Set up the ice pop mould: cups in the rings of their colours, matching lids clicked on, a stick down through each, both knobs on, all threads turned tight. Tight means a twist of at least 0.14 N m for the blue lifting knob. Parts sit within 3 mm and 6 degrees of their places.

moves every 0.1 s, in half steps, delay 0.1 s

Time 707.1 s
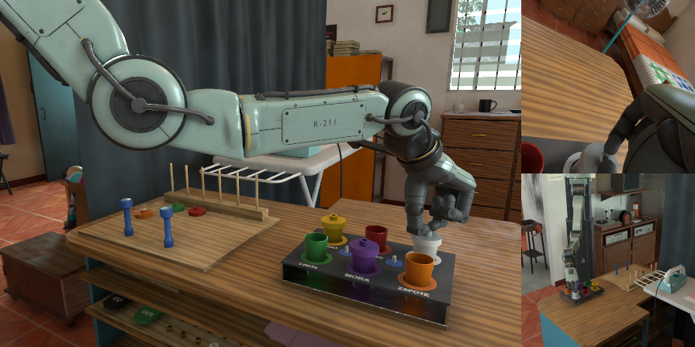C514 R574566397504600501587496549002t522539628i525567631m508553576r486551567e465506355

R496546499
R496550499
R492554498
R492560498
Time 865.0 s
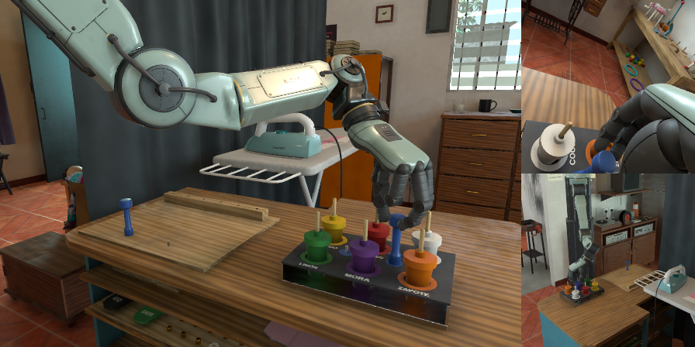C514 R558555394503600500550498414020t510536648i532574650m507576650r486551567e463502373

R498438499499484502500t506492500i499509500m500508500r500498506
R486436506500476500500t507489500i499511500m501511500r500499507
R466448514500470500500t506491501i499509500r500500508
R439470525499464502500r500499506
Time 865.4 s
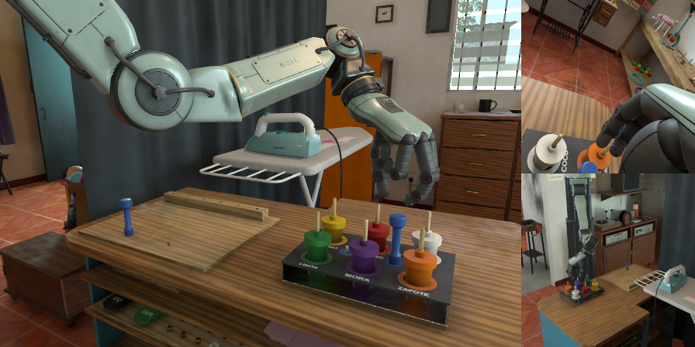C514 R557543394503600500559498420036t515529648i531583650m508584650r486550572e461504372

R417492536499462502500t502498500m500501500r500499505
R397504545500460500500i500501500r500499503
R388508546500458500500t501500500
R386508547499456502500
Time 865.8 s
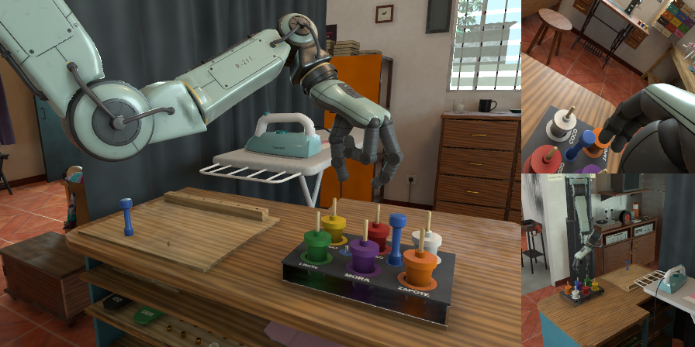C514 R540539401503600501580498440046t519524648i531588650m508589650r486549579e446513368

R385506549499456502500
R385508549499456502500
R385508549499456504500
R385508549499454504500
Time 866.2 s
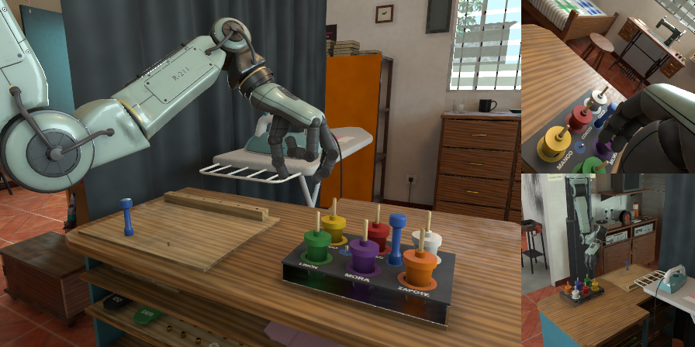C514 R515540412503600501595497469046t519524649i531588650m508589650r486549579e429521361

R385508549499454502500
R385508549501456503500
R385506549501456504500
R385506549499456504500
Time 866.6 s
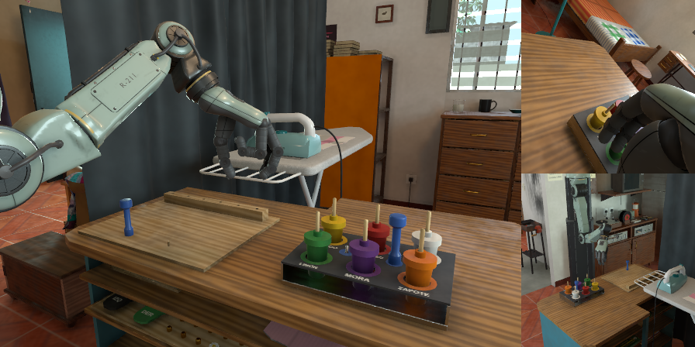C514 R490541422503600500600497502046t519524649i531588650m508589650r486549579e416524352

R385508549499454502500
R385508549501454503500
R383508548501456504500
R385508549501456504500
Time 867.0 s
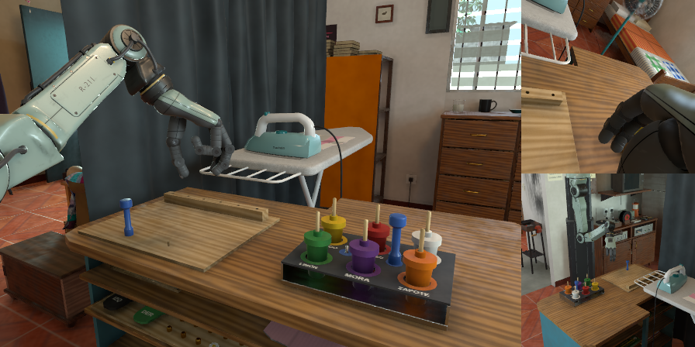C514 R465542433502600500593498536046t519524649i531588650m508589650r486549579e410525346

R385506549499454504500
R385506549499456504500
R388506548501456503500
R398512543501458503500
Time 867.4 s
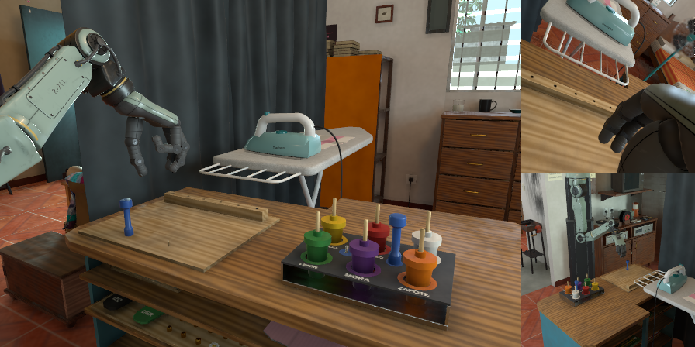C514 R440543443502600499577499564046t519524649i531588650m508589650r486549579e409525344

R415518536501462504500
R441536525501466504500
R470558514499470502500
R490560505499476502500
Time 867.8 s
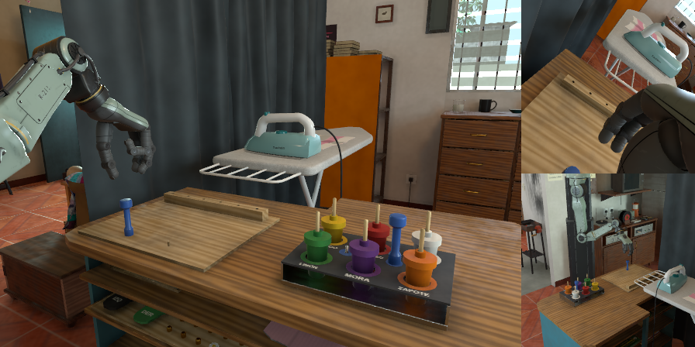C514 R422548451501600500555500583046t519524649i531588650m508589650r486549579e408525344

R497546501501486503500
R500528500501494503500
hold
hold
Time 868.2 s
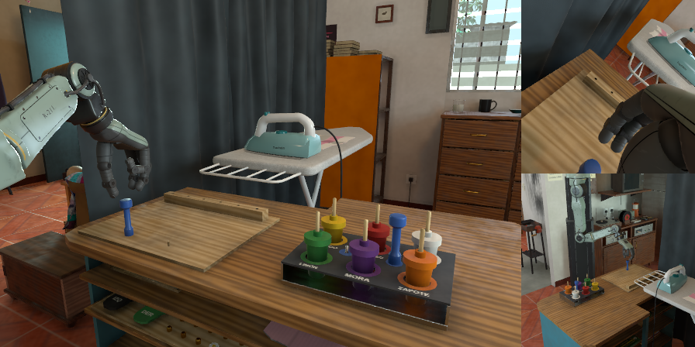C514 R420557451500600499544500590046t519524649i531588650m508589650r486549579e408525340

R498502499
R498508499t500504500i500497500m500496500
R500516500t500505500i500496500m500495500
R501528498t500505500i500496500m500495500
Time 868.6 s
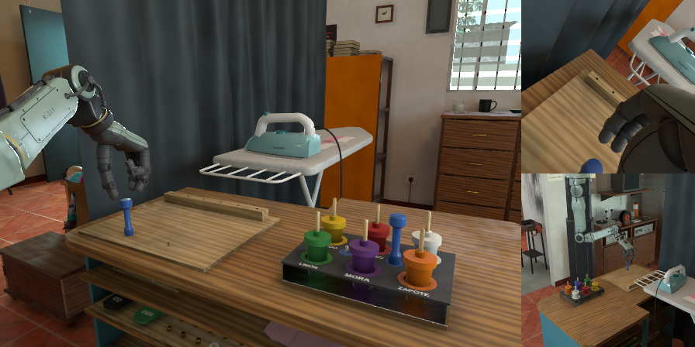C514 R420558451500600500544500590044t519524649i531588650m508588650r486549579e408525340

R501534498t500504500i500496500m500495500
R500530500t500504500i500496500m500495500
R500520500t500504500i500496500m500495500
R500510500t500504500i500496500m500495500
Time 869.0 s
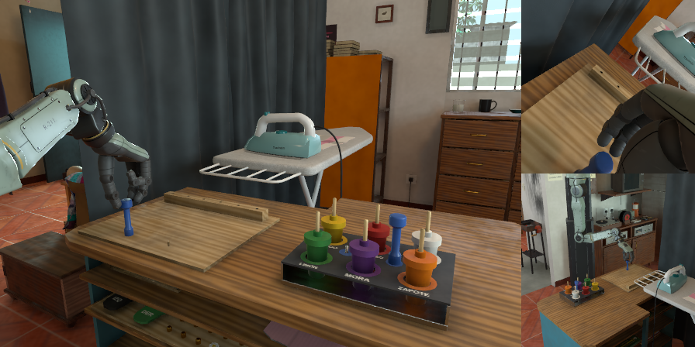C514 R420565451500600499544500590033t519530649i531582650m508581650r486549579e408525338

Rt500504500i500496500m500495500
Rt500504500i500496500m500495500
Rt500504500i500496500m500495500
Rt500499500i500496500m500500499
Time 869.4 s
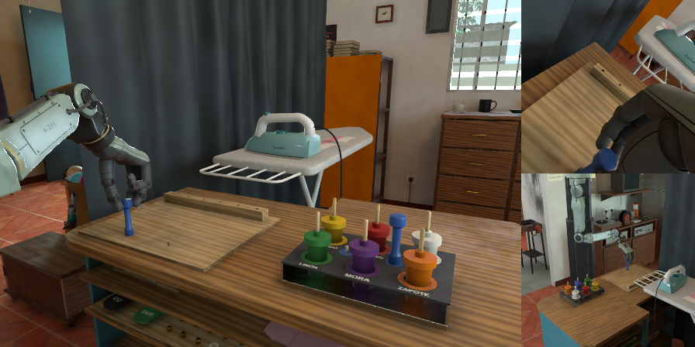C514 R420566451500600500544500590023t520534649i531577650m508575650r486549579e408525338

Ri500495500
Rt500503499i499500500m500498499
Rt501512497i499498499m500494499r500500499
R500498500t501515497i499497499m500493499r500500496
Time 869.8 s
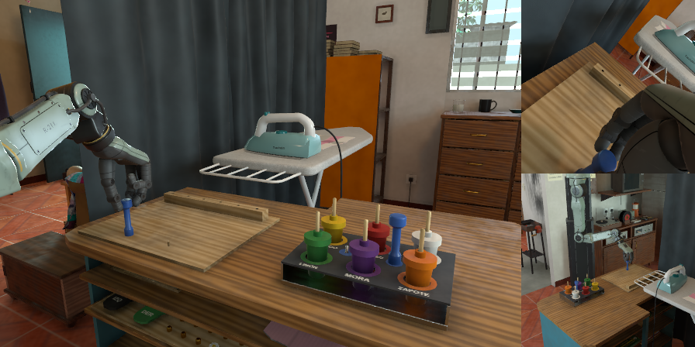C514 R420566451500600500544500590023t519533649i531574650m508575649r486549579e408525338

R500488500t501515496i499495498
R500474500500498500500i499494498m499492497r500500496
R500452500500492500500i499493498r500500497
R501432498500488500500t501514496r500500497
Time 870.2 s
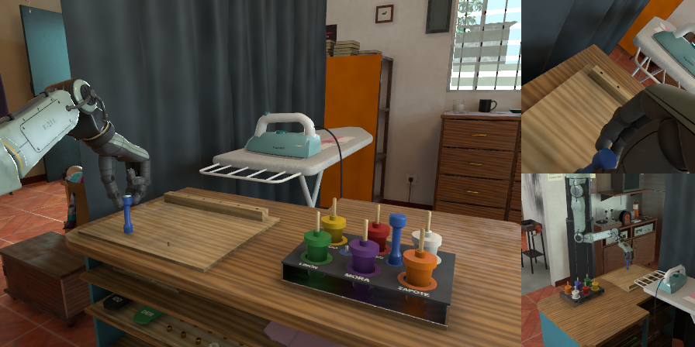C514 R420563451500600500544500590019t520536649i531575650m508574650r486549575e408525338

R508418496500482500500t501515496m500491496r500501497
R517416493499478502500t501517496i499492498m500490496r500501497
R543438484497478501500t501519494i499491497r500501497
R569466474498478499500r500501497
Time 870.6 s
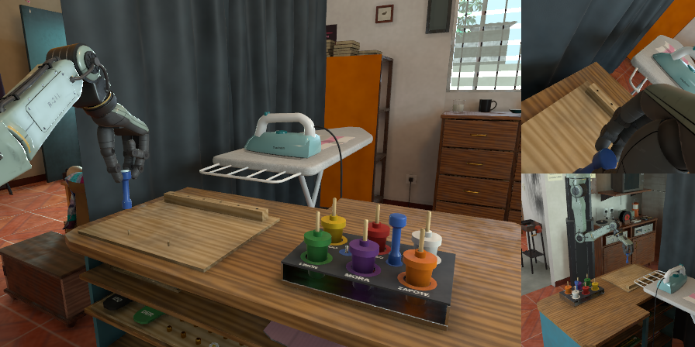C514 R422546450500600500532500595019t520536649i531575650m508574650r486549571e408525342

R584488466500478500500t501519494m500490495
R588498463500480500500r500501498
R589500466500480500500
R589500466498480499500
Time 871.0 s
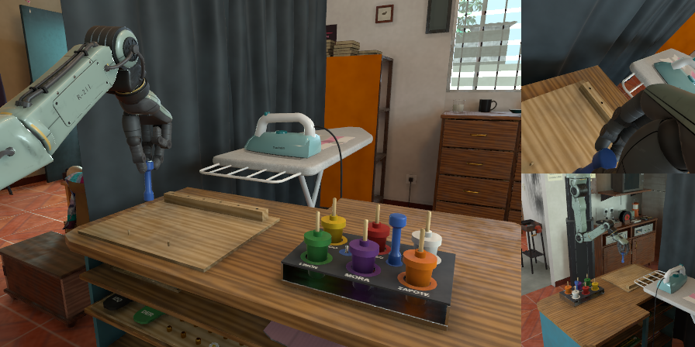C514 R439542444500600500516500599018t520537649i531574650m508574650r486551568e410525343

R591500464498480499500
R594500463501480498500
R598500462501478498500
R606500459498476499500
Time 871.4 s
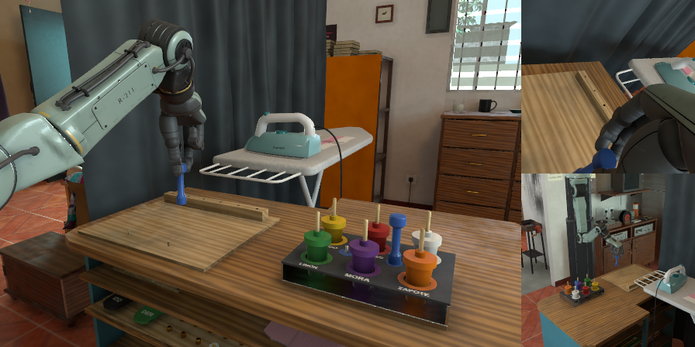C514 R459542436500600501500499600018t520537649i531574650m509574650r486551567e415525347

R613500457498476499500
R615500455498474499500
R618500454498474499500
R618498454499474497500
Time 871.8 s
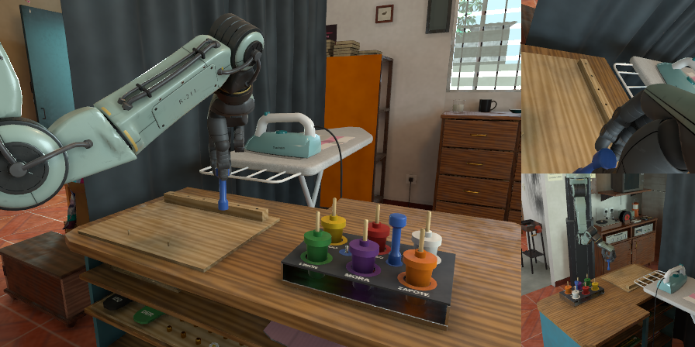C514 R483542426499600501481499598018t520537649i531574650m509574650r486551567e430522354

R616498453499474497500
R613500455498474499500
R610500458498476499500
R603498460499478497500
